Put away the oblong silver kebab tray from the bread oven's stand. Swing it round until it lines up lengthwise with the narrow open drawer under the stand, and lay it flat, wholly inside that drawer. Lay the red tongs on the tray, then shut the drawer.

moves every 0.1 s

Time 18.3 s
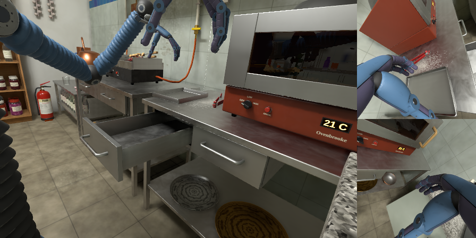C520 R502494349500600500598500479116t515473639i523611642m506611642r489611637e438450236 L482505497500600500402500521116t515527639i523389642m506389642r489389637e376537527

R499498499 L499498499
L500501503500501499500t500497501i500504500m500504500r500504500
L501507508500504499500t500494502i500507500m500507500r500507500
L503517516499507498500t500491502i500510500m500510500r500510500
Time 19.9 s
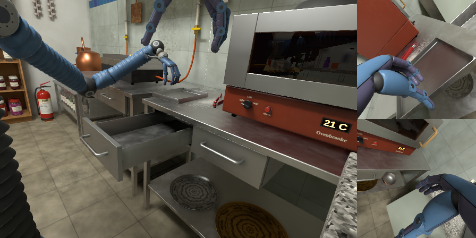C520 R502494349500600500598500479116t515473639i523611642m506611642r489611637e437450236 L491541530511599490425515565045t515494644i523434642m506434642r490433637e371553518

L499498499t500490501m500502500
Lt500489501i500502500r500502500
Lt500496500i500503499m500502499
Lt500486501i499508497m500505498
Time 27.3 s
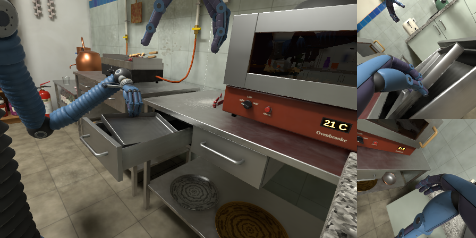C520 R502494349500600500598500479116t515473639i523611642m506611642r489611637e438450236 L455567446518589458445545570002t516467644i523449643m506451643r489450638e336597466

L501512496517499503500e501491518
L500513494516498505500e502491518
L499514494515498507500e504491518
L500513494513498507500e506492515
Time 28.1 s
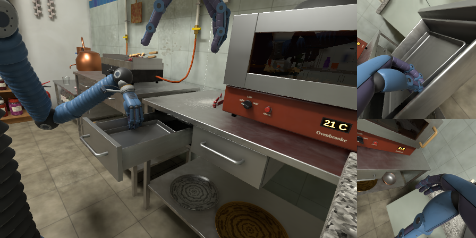C520 R502494349500600500598500479116t515473639i523611642m506611642r489611637e438450236 L455580445504600494437507577000t514466644i523451642m506452642r489452638e337591478

L500510498505499502500e502498502
L499507499503499502500e501499501
L499503500502499501500e501499501
Le503499501
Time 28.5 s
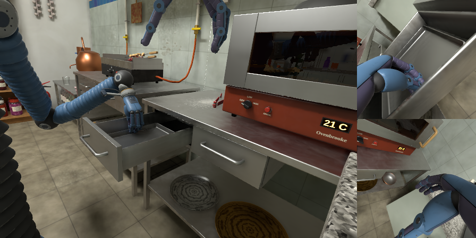C520 R502494349500600500598500479116t515473639i523611642m506611642r489611637e438450236 L455585445501600499436501577002t514468644i523450642m506450642r489451638e337591478

L499498499502500501500
hold
hold
hold
hold
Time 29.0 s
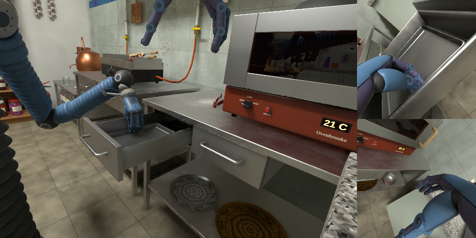C520 R502494349500600500598500479116t515473639i523611642m506611642r489611637e438450236 L455585445500600500436500577003t514468644i523450642m506450642r489451638e337591479

hold
L499499500
Lt503478498m500507496
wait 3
L500499500t502485498i498510496m499505497r500503499
L500499500500500500500t501495500i499503499m500502499r500501500
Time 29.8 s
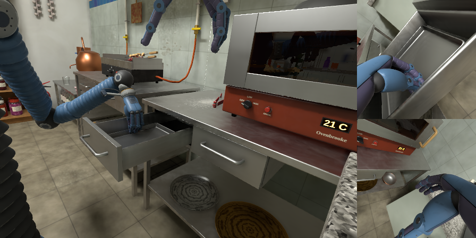C520 R502494349500600500598500479116t515473639i523611642m506611642r489611637e438450236 L455585445500600500436500577002t515467645i523450642m506450642r489451638e337591479

Lt500501500i500499500m501500500r500499500
Lm500499500
Li500499500m500499500r500499500
Lt500500501i500499500m500499500r500498500
Lt500502500i500497500m500497500r500497500
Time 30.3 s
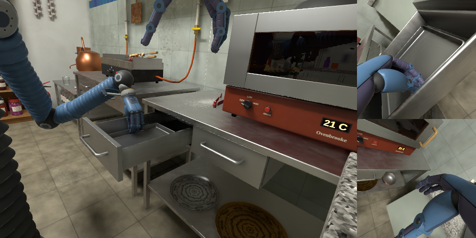C520 R502494349500600500598500479116t515473639i523611642m506611642r489611637e438450236 L455585445500600500436500577006t515469645i523448642m506449642r489449638e337591479

Lt500508500i500492500m500490500r500492500
Lt500509499i500490500m500489500r500491500
Lt500505500i500491501m500490500
L499497499t500501500i500494501m499494500
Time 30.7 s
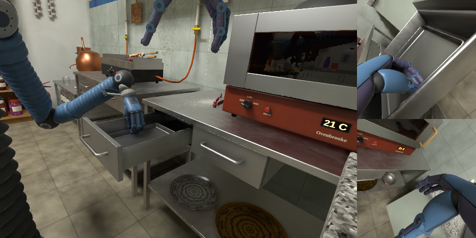C520 R502494349500600500598500479116t515473639i523611642m506611642r489611637e438450236 L455585445500600500436500577024t515477645i523439642m506437642r489440638e337591479

L499492499m499498500
L500485499t500500499m500503500r500500499
L501478499i500503500m500504500
L503473498i500504500e520497506
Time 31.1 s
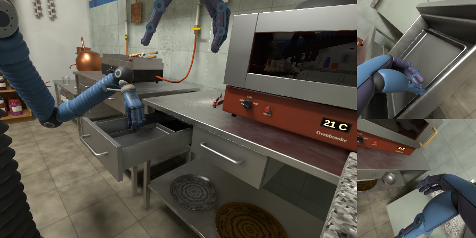C520 R502494349500600500598500479116t515473639i523611642m506611642r489611637e438450236 L455579445500600500436500577023t515476644i523438642m506439642r489440637e340590481

L505465499m500502500e527495508
L507458500e531483526
L508454500t500501500e532473539
L509453500e535472536
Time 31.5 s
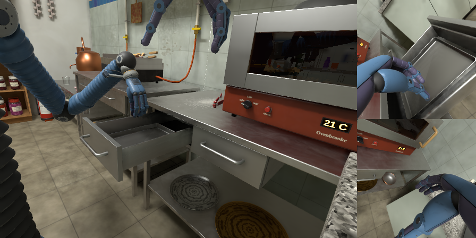C520 R502494349500600500598500479116t515473639i523611642m506611642r489611637e438450236 L459562445500600500436500577021t515476644i523440642m506440642r489440637e352583491

L508455499e531467537
L507460499e526468534
L504470499e519478522
L502480499e514490508
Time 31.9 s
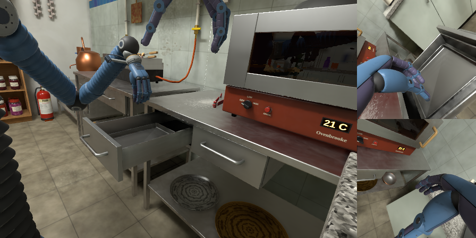C520 R502494349500600500598500479116t515473639i523611642m506611642r489611637e438450236 L461548445500600500436500577022t515477644i523440642m506440642r489440637e363571504

L501490500
hold
L499498499
hold
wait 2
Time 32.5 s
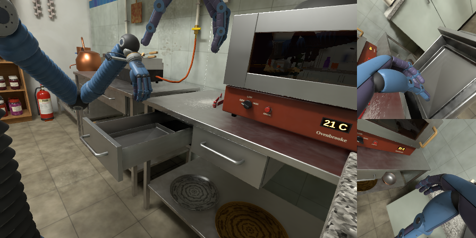C520 R502494349500600500598500479116t515473639i523611642m506611642r489611637e438450236 L462546445500600500436500577022t515477644i523440642m506440642r489440637e365570504

L506498503500499500500t500502500i500498500m500498500r500498500
L515497507500498500500t500506500i500495500m500494500r500494500
L527496513500497499500t500509500i500492500m500491500r500491500
L536496518500496499500t500511500i500490500m500490501r500490500
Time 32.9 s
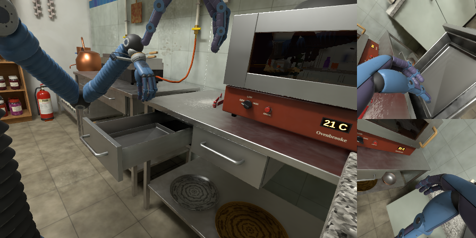C520 R502494349500600500598500479116t515473639i523611642m506611642r489611637e438450236 L468546448500600500434500575033t515482644i523435642m506434642r489433637e368569506

L543495522500495499500t500511499i500490500m500490500r500490500
L545495523500495499500t500511499i500490500m500490500r500490500e527491502
L546495524500495499500t500511499i500490500m500490500r500490500
L547495524499494499500t500509498i500491500m500491500r500491500
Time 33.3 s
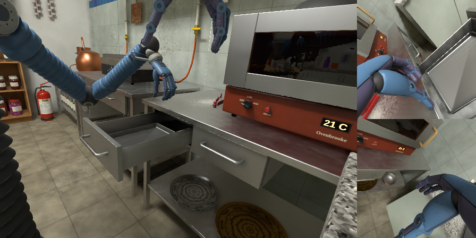C520 R502494349500600500598500479116t515473639i523611642m506611642r489611637e438450236 L487545457500600499429501571061t515497644i523421642m506421642r489420637e379564507

L547494524499494498500t500506499i500494500
L546495523500495498500
L546495523500495498500e528488498
L547495524500495498500e530489496
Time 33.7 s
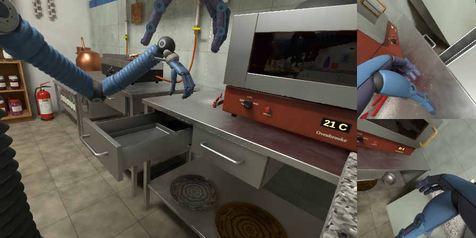C520 R502494349500600500598500479116t515473639i523611642m506611642r489611637e438449236 L507544468502600498424503565072t515502643i523415642m506415642r489415637e391558508

L547495524500495498500e530488495
L546495523500494498500e530487495
L546494523500494498500e531486493
L546494523500495498500
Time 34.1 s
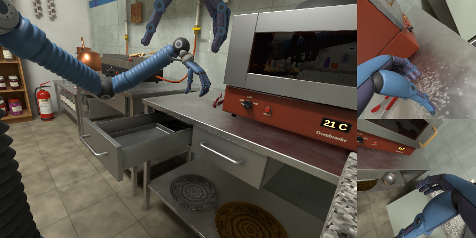C520 R502494349500600500598500479116t515473639i523611642m506611642r489611637e438449236 L524543477503600497420504559072t515503642i523415642m506415642r489415637e404552507

L547494523500495498500
L547495523500495498500
L547495523500495498500
L546494523500494498500
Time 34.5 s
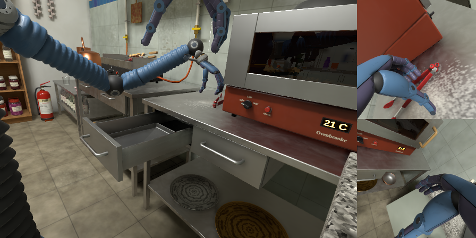C520 R502494349500600500598500479116t515473639i523611642m506611642r489611637e438449236 L547541488504600497415505553072t515503642i523415642m506415642r489415637e418545503

L543494522500495498500
L539494519500495498500
L529495513
L519496508501498499500
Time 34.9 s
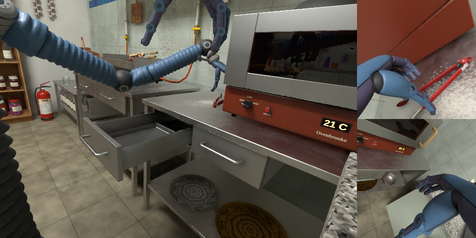C520 R502494349500600500598500479116t515473639i523611642m506611642r489611637e438449236 L563540497505600496412507547072t515503642i523415642m506415642r489415637e430537498

L509497504
hold
hold
hold
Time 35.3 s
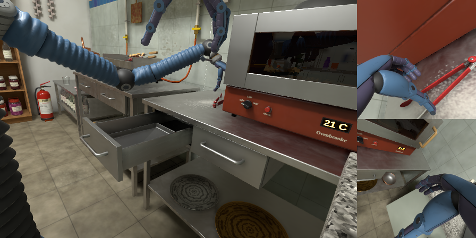C520 R502494349500600500598500479116t515473639i523611642m506611642r489611637e437449236 L565540498506600497412507546072t515503642i523415642m506415642r489415637e432536497

hold
L499497499
hold
L498497499
L498497499
hold
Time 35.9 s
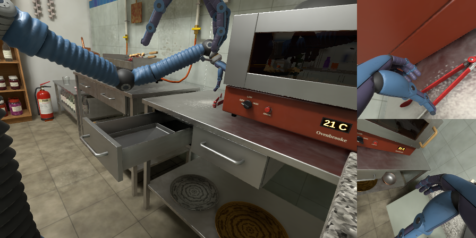C520 R502494349500600500598500479116t515473639i523611642m506611642r489611637e437449236 L565540498506600497412507546072t515503642i523415642m506415642r489415637e432536497

hold
Rt500503501i500497500m500497500r500497500 L499505499t500497500i500503500m500503500r500503500
Rt500506502i500493500m500493500r500493500 L499513500t500496500i500505500m500505500r500505500
Rt500509502i500491500m500490500r500490500 L499520500t500496501i500505500m500505500r500505500
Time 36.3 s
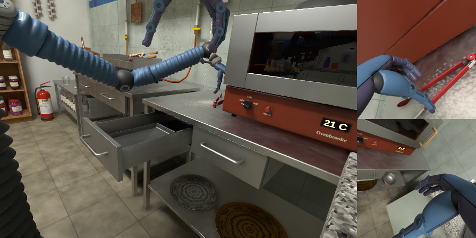C520 R502494349500600500598500479113t515478640i523605642m506606642r489606637e438449236 L565544498506600497412507546065t515499643i523419642m506419642r489418637e431537497

Rt500510501i500490500m500490500r500490500 L500521500t500495501i500505500m500505500r500505500
Rt500508503i500490500m500490500r500490500 L500519499t500495501i500505500m500505500r500505500
Rt500508501i500490500m500490500r500490500 L499514499i500505500m500505500r500505500
Rt500511500i500490500m500489500r500490500 L499507499t500496500i500505500m500505500r500505500
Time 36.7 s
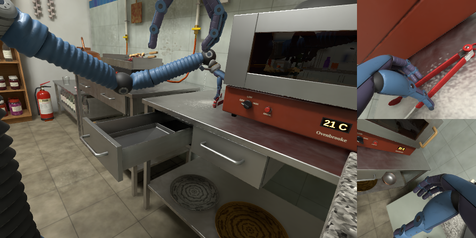C520 R502494349500600500598500479087t515490643i523592642m506592642r490592637e437449236 L566552498506600497412507546054t515494644i523425642m506425642r489425637e429540496

Rt500512499i500489500m500489500r500490500 Lt500501500i500505500m500505500r500505500
Rt500504499i500489500m500489500r500489500 Li500505500m500505500r500501500
Rt500503500i500489500m500490500r500489500 Li500505500m501500500r500499500
Rt500504498i500490500m500490500r500489500 Li500505500m500499500
